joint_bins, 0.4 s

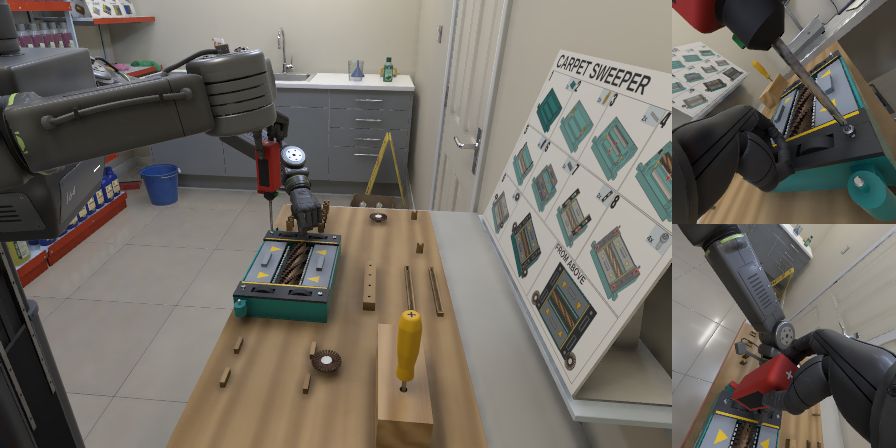R joints 99 -9 -92 87 73 -59 45, 411 250 267, 2 0 -100, 52 85 1, 35, tips 14 13 105, 20 61 105, 5 62 105, -9 36 47, -18 35 43. L joints 59 61 -86 84 143 -48 -95, 483 226 59, 6 -33 -94, -16 93 -34, 0, tips 14 -35 89, 16 -44 91, 6 -36 59, -9 -34 52, -18 -33 47. Torso joints 813. Base. Camera 397 -694 548, 16 88 -44, 99 -17 1

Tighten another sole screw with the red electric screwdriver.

128 128 128 128 128 128 128 64 127 128 128 128 128 128 128 128 128 128 128 128 128 128 128 128 128 128 128 128 128 128 1 128 128 128 128 128 128 128 128 128 128 128 128 128 128 128 128 128 128 128
